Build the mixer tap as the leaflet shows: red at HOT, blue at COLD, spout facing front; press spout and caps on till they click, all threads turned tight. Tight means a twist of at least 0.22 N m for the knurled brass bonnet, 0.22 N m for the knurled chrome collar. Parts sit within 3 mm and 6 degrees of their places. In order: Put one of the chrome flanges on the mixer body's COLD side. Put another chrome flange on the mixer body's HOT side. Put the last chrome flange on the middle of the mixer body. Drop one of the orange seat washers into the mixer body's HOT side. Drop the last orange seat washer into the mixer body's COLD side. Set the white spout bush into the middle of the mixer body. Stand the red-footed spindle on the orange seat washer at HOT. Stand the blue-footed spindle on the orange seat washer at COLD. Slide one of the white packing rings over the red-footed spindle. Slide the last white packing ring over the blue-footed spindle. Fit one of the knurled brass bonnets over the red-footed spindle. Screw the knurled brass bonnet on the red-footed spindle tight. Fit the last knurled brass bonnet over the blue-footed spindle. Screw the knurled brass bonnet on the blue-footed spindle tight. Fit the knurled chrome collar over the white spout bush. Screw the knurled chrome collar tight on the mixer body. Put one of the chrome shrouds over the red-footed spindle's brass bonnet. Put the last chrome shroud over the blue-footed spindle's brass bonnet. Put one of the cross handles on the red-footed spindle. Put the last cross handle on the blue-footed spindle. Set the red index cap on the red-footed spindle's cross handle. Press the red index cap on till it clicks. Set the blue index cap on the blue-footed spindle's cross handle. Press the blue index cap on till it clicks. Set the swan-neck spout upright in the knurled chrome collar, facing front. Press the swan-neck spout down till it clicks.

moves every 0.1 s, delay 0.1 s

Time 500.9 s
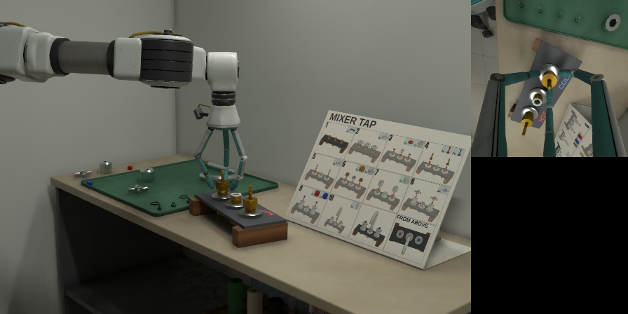C513 R493614680500600500588500547045t500471699i525514699m475514700e465528593

R499499500500425500500
R499499500500425500500
R499498500500426500500
R499498500500426500500
R498498499500426500500
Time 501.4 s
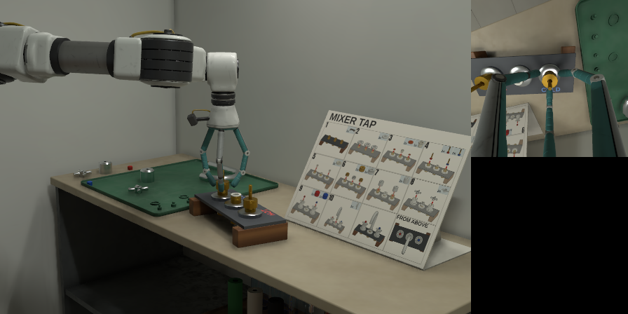C513 R493614680500600500501500600045t500471700i525514699m475514700e465528593

R498499499500426500500
R498499499500425500500
R499498500500425500500
R499498499500425500500
R499498500500426500500
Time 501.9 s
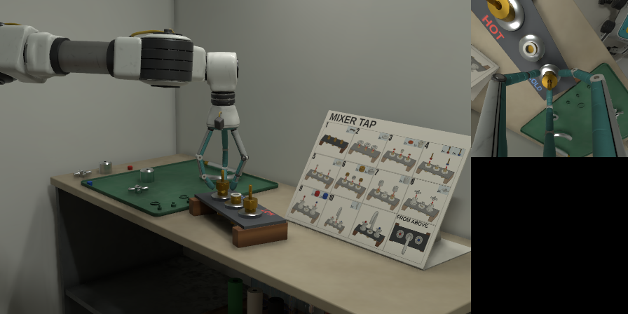C513 R493614680500600500413500549045t500471700i525514699m475514700e465527593

R498499499500426500500
R498499500500426500500
R498499499500425500500
R499498500501425500500
R499498500501429500500
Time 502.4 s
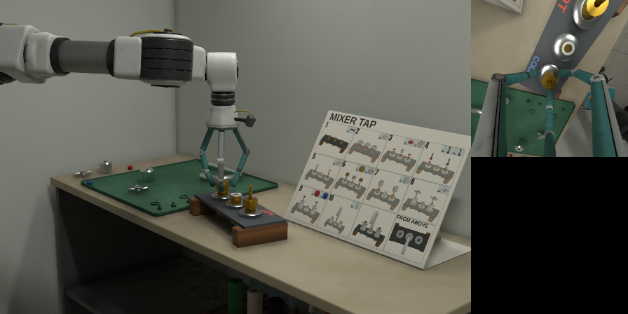C513 R493614680500600500415500447045t500471700i525514699m475514700e465527593

R499498499500450500500
R498499499500473500500
hold
hold
hold
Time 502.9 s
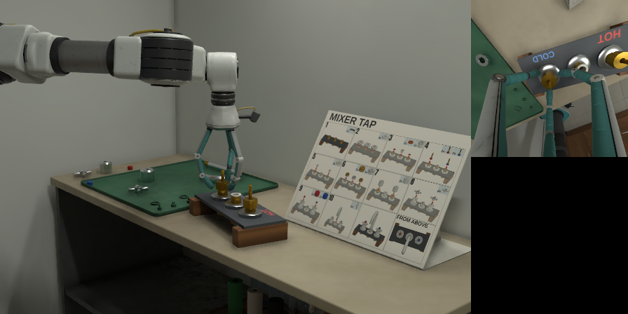C513 R493614680500600500466500406045t500471700i525514699m475514700e465527593

hold
Rt500506500i496498501m504497500
Ri492496501
Rt500506500i496498500m505497500
Rt500505500i496497500m505498500
Rt500506498i493496498m506497498
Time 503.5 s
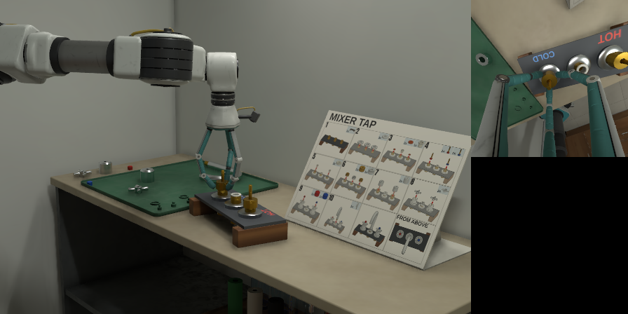C513 R493614680500600500466500406033t500477700i519511700m479512700e465527592

Rt500513495i483490494m515491494
R499498499t500519493i476486490m522487491
hold
Rt500520493i474484489m524486490
hold
Rt500520493m525485490
Rt500521493i473483488
R499498499500512500500
R499498499500535500500
R499498499500557500500t500523492i471482487m528484488
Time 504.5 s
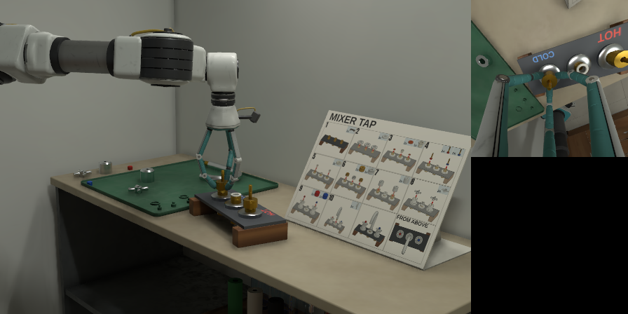C513 R493615680500600500460500408028t500480699i517511699m482510699e465527593

R499498499500570499500t500525491i468480485m531482486
R499498499500574499500t500527490i466478483m533480484
R499498499500575499500t500528489i464477481m535479483
R499498499500575500500
R499497499500575500500i463477481
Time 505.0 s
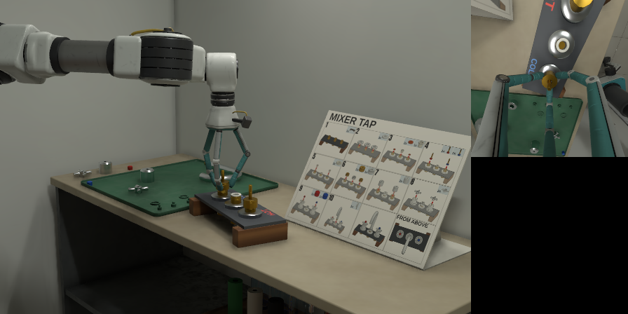C513 R493615680500600500401500483027t500480698i517511699m483510699e465527593

R499497499500575500500t500529489i462475480m536478482
R499497499500575500500i461475479m537477481
R499498499500575500500
R499498499500575499500
R499497500500575499500
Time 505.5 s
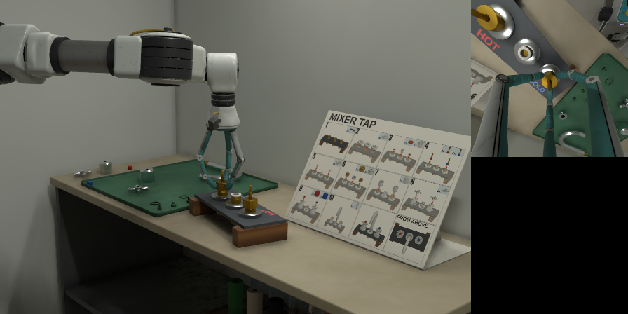C513 R493615680500600500438500579027t500481698i517511699m483510698e465527593

R499497500499575500500i462475479
R499498499500575500500
R499498499500575500500m535478482
R499497499500575499500
R499497499500575500500
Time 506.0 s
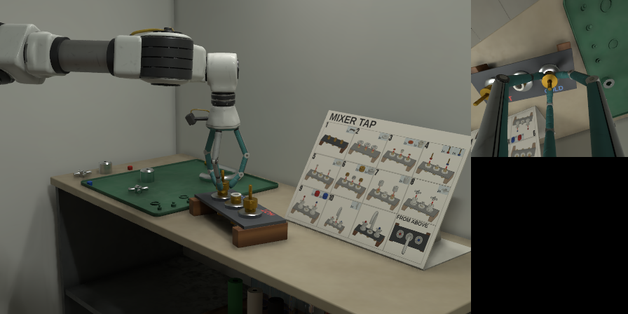C513 R493615680500600500540500592027t500480698i517510699m483510698e465527593

R499498499500575500500
R499498499500575500500i460476479m535477482
R499497499500575500500
R499497499500575500500
R499497499500575500500
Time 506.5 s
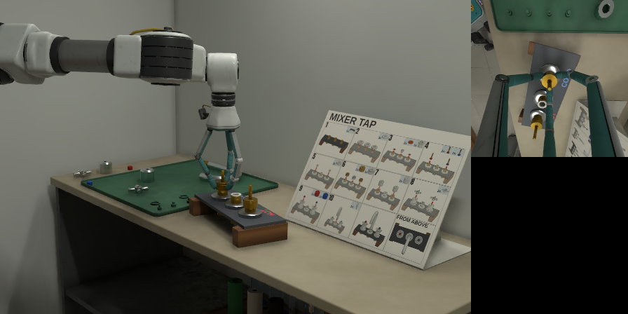C513 R493615680500600500598500519027t500480698i517510699m483510698e465527593

R499498499500575500500
R499498499499575500500
R499497499500575500500
R499497499500563500500
R499497499500540500500i461475479m537478481
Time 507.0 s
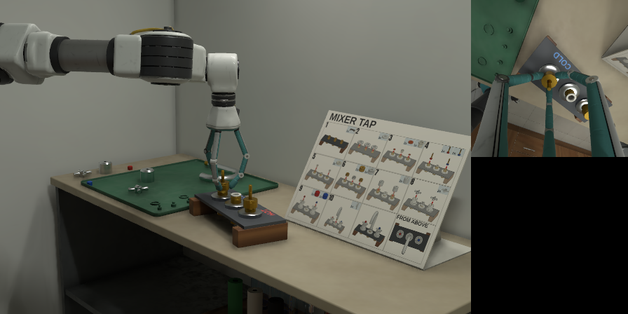C513 R493615680500600500555500416027t500480698i516510699m483509698e465526593

hold
hold
hold
hold
R499497500500498499500t500523492i470480485m529484487
R499497500500493499500t500508498i490493497m510494497
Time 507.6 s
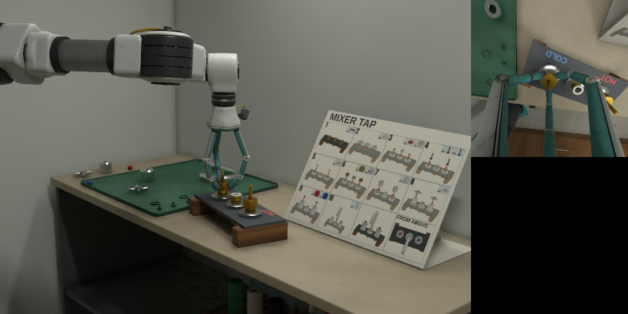C513 R493615680499600500532500405027t500480698i516510699m483509698e465526593

R499497499500473500500t500499500i501500500m499500500
R499498499500451500500t500499500i501501500m499501500
R498498499500434500500t500499500i502500500m500501500
R498498500500428500500t500499500i502501500m500502500
R498498500500426500500t500496500i506503500m496503500
